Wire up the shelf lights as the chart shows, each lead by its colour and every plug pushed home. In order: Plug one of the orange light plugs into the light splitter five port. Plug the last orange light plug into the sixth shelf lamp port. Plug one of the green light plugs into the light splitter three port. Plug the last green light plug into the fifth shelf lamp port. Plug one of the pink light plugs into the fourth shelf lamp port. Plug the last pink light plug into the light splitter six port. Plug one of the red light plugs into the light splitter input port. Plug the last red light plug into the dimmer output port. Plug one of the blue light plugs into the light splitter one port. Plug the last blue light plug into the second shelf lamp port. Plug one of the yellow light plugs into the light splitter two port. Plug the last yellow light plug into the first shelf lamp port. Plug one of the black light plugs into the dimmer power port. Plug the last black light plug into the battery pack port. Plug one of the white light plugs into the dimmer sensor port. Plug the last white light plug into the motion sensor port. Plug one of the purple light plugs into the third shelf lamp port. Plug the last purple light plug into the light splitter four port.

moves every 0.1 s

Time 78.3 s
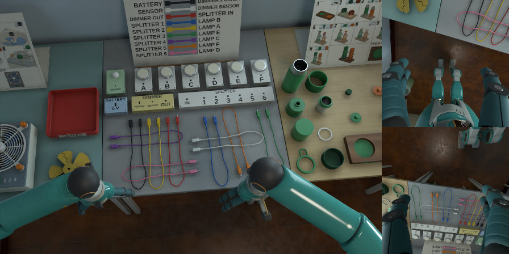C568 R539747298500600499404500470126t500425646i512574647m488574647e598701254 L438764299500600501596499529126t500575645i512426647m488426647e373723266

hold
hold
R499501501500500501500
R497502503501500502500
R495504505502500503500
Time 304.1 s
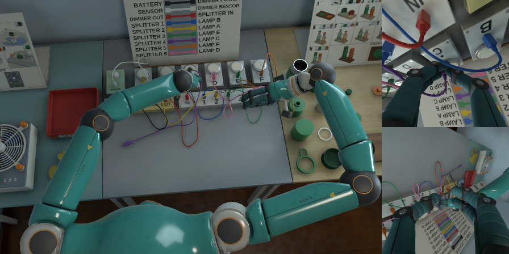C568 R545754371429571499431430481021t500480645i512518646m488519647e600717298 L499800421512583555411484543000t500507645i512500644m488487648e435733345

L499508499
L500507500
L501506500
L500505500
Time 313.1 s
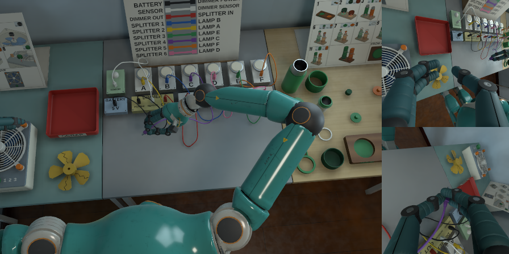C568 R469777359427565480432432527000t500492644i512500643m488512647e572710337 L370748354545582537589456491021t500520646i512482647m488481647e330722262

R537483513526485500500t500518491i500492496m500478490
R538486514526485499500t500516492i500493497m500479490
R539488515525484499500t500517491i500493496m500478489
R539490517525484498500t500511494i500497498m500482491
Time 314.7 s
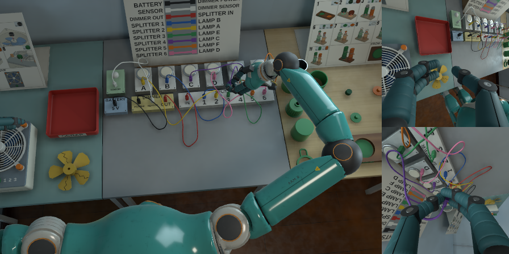C568 R537772399447582519476506403000t500491645i512500643m488512647e592716317 L370748354544582537589456491021t500520646i512482647m488481647e330722262

R528533533509492495500t500512494i500496498m500483493
R519543524505496498500t500515493i500494497m500481492e491513520
R510548513502499499500t500517491i500493496m500479490
R503545505t500519490i500492495m500477489
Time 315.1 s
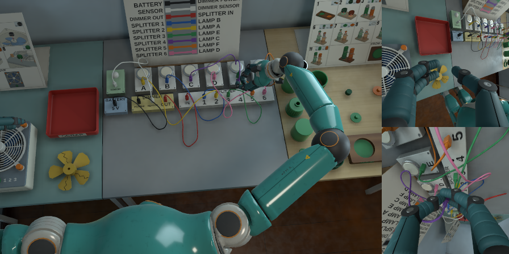C568 R546790409449583521484515402000t500492644i512499643m488512647e588722326 L370748354544582537589456491021t500520646i512482647m488481647e330722262

R501537501t500517491i500493496m500478489
R505524497i500495497m500481492
R509513494t500511495i500499500m500486495
R509505494t500509496i500501501m500488496
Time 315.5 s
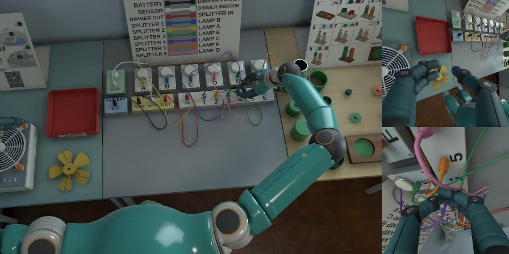C568 R548801409449583522484515403000t500492644i512498642m488512647e589727327 L370748354544582537589456491021t500520646i512482647m488481647e330722262

R507502496
R504501498m500487495
hold
hold
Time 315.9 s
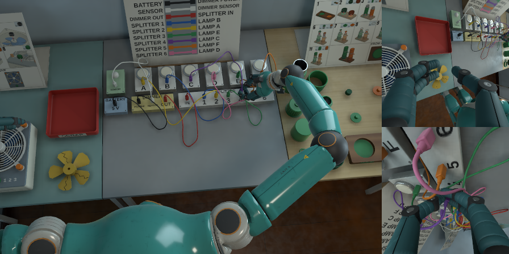C568 R550802407449583522484516403000t500492644i512500644m488513648e590727325 L370748354544582537589456491021t500520646i512482647m488481647e330722262

hold
R500502499502500501500
R501504499503500501500
R501506499
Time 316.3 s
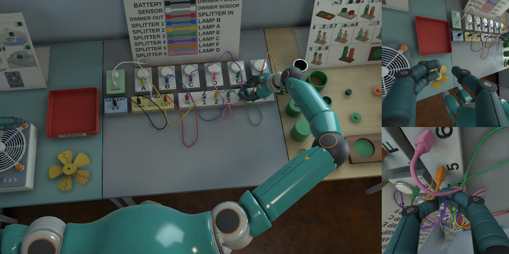C568 R550803407448582524484518403000t500492644i512500644m488513648e590727325 L370748354544582537589456491021t500520646i512482647m488481647e330722262

R500507500501500500500
R500506500
R500505499t500511495i500498499m500486495
R500506500t500513494i500496498m500484494
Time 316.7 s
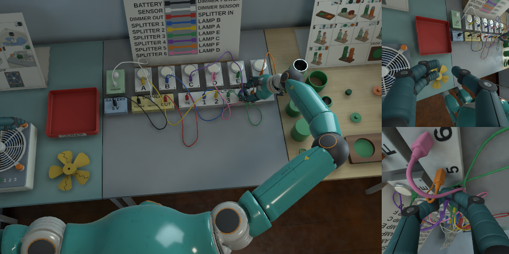C568 R550805407448582525484519403000t500492644i512500643m488513648e590728325 L370748353545582537589456491021t500520646i512482647m488481647e330722262

R500507500t500515492i500494497m500482492
R500509500t500517490i500492496m500480491
R500512499t500519489i500491495m500478490
R500513499t500521487i500490494m500477489
